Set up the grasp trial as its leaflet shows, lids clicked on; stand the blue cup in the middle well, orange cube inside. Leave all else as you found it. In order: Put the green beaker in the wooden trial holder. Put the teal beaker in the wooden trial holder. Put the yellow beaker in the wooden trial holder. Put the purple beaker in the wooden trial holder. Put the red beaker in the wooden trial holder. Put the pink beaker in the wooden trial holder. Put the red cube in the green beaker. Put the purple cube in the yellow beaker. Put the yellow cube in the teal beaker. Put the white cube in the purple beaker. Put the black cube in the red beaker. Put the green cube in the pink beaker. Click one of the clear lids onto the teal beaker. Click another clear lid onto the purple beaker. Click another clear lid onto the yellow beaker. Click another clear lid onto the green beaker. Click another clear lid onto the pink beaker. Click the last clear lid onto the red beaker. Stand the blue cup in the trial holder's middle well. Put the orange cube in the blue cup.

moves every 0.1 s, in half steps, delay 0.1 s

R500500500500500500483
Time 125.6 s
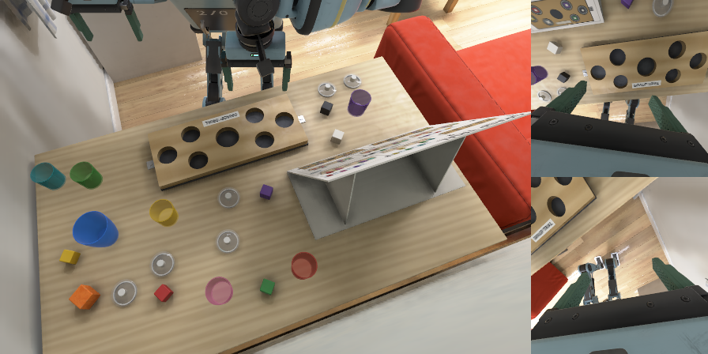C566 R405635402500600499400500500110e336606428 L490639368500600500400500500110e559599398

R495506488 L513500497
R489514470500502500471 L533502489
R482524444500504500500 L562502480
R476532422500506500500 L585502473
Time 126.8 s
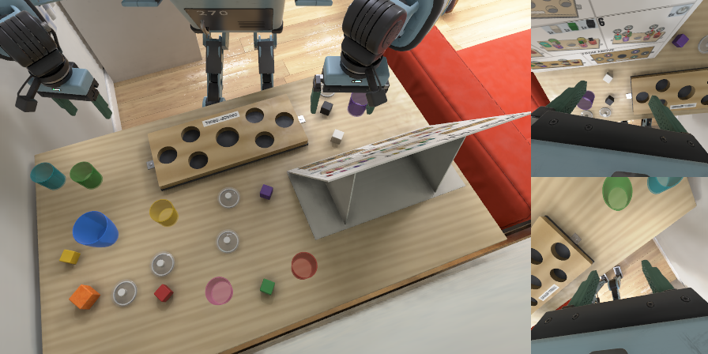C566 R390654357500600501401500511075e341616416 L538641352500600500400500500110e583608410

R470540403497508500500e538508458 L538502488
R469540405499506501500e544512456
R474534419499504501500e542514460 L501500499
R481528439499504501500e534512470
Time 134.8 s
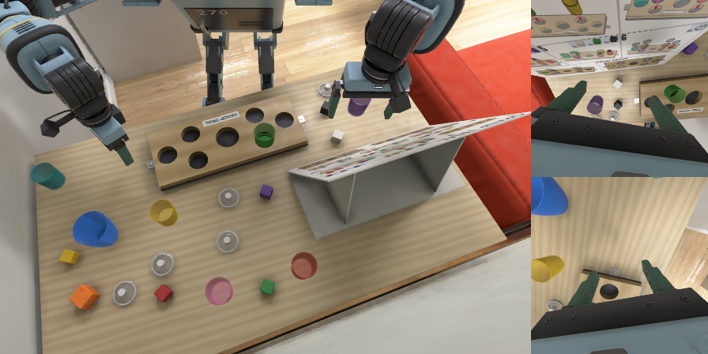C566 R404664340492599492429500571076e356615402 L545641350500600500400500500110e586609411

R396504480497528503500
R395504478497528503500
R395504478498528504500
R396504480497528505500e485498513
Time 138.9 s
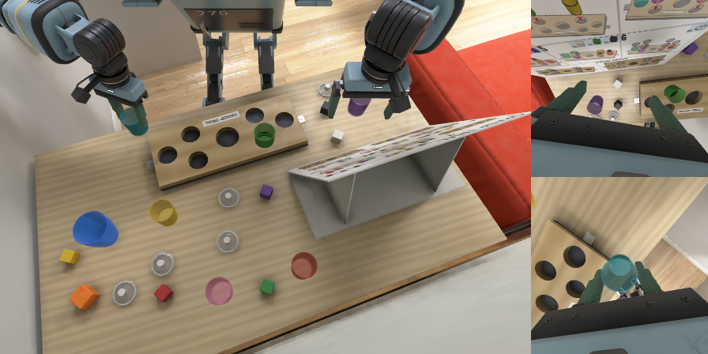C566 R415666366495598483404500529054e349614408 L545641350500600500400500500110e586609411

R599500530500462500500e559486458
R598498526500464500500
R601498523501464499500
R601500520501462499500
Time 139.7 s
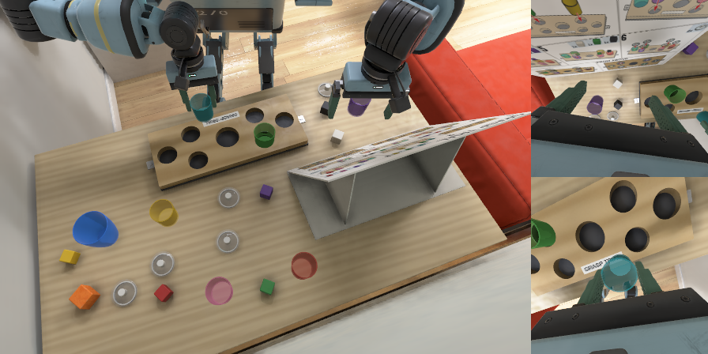C566 R456666375503598483403499477054e377610393 L545641350500600500400500500110e586610411

R603498502500462500500
R602498501501462499500
R599500498501464499500
R601500496499464499500
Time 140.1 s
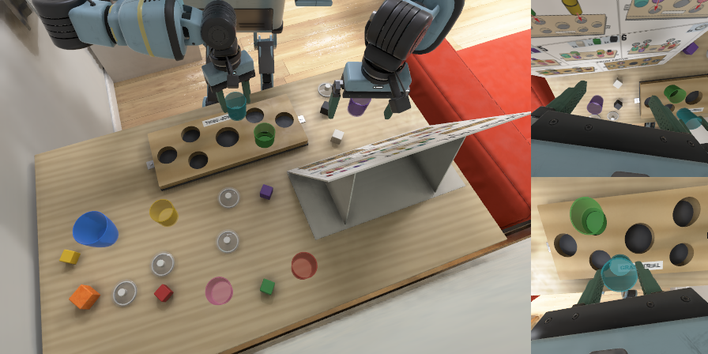C566 R478666376508599485413500450054e396612388 L545641350500600500400500500110e586610411

R602500495499462499500
R598498493499464499500
R581498495499470499500e574502512
R558500496499478499500
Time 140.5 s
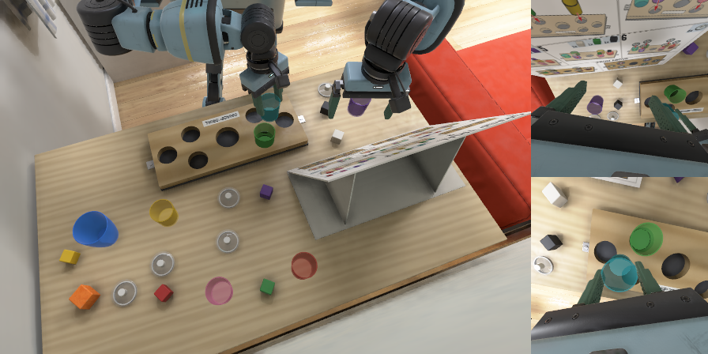C566 R500666375512599488430500429054e416615388 L545641350500600500400500500110e586610411

R530500498499488499500
R509500498
hold
hold
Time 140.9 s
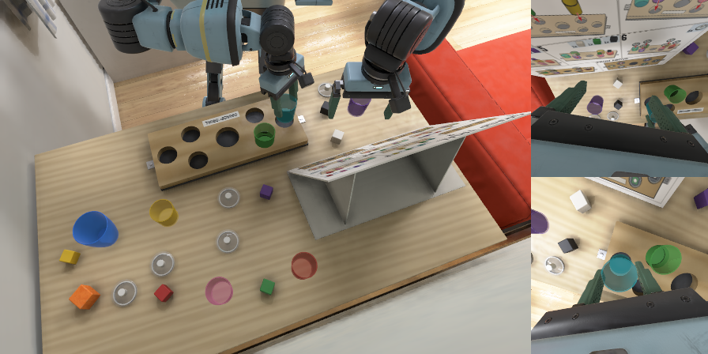C566 R508666374514598489438500421054e424615390 L545641350500600500400500500110e586609411

R500514500
R500528500
R500540500
R500542500
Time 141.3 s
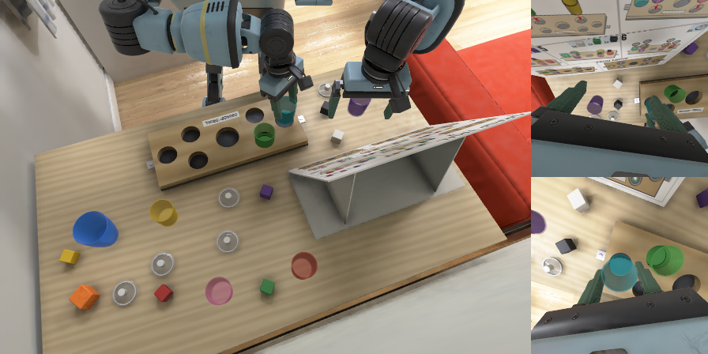C566 R508668374514598489438500422054e424616389 L545641350500600500400500500110e586609411

R501530501
R500516500500500500516
hold
hold
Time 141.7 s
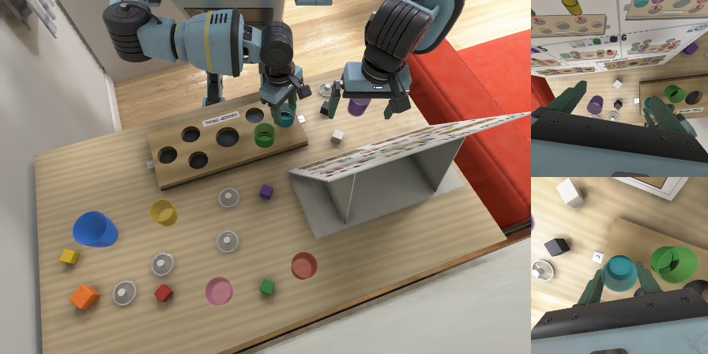C566 R508675375514598489438500422056e424620389 L545641350500600500400500500110e586609411

hold
hold
hold
R500478500
R496456496500502500500
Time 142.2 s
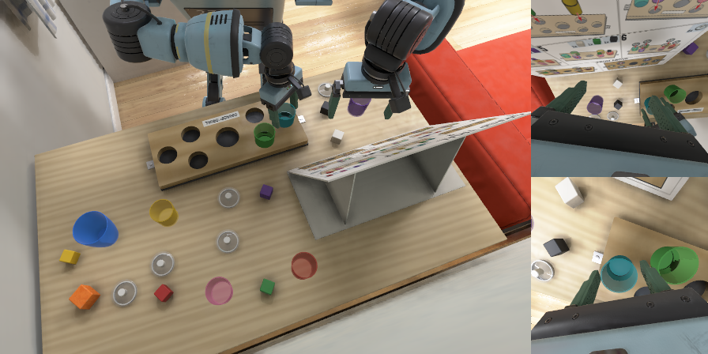C566 R508675374514598489438500422070e423620389 L545641350500600500400500500110e586609411

R469454471499510499500
R441468445497518497506
R424482429497524497500
R420492424497526497500
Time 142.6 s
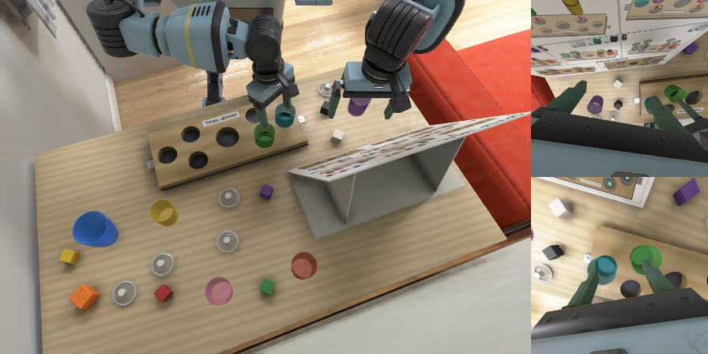C566 R500666367514598486431500428076e418616388 L545641350500600500400500500110e586609411

R420498424496526496500
R418500423495526497500
R420500421496526498500
R420500421496526498500
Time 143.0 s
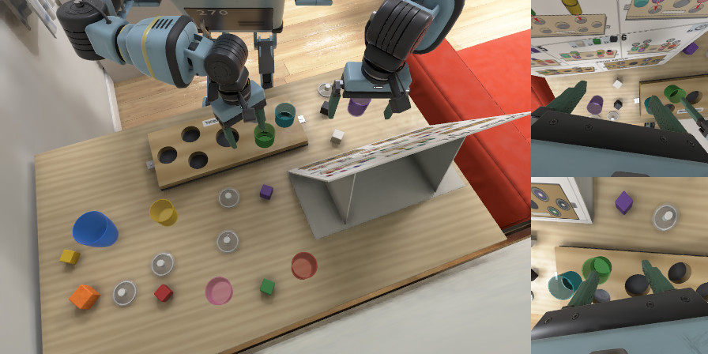C566 R482666350513597481418500443076e403616387 L545641350500600500400500500110e586609411

R420500424495526497500
R420500424495526497500
R420502424496526498500e464500505
R418502423494526500500
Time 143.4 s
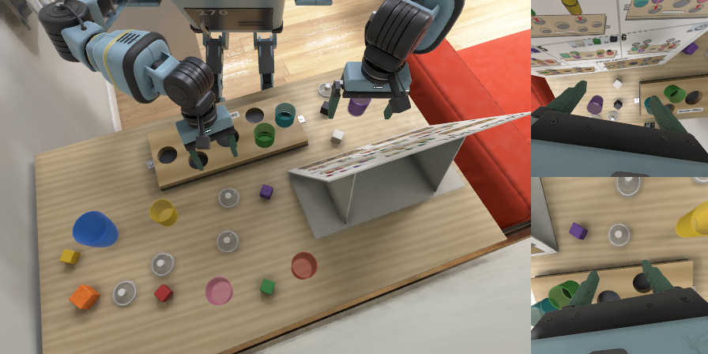C566 R464666333511596475408501460076e393618387 L545641350500600500400500500110e586609411

R418500423493526498500
R418500423493524498500
R418500426494524500500
R422500427494524500500
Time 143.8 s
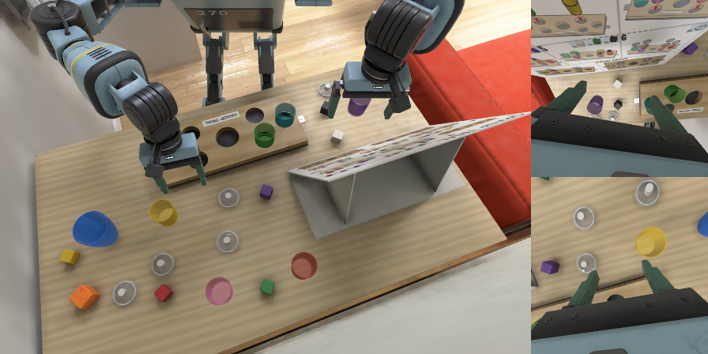C566 R446666317507595470403500478076e388619388 L545641350500600500400500500110e586610411

R437500441494520500500
R457500461496514501500
R479498479499508501500
hold
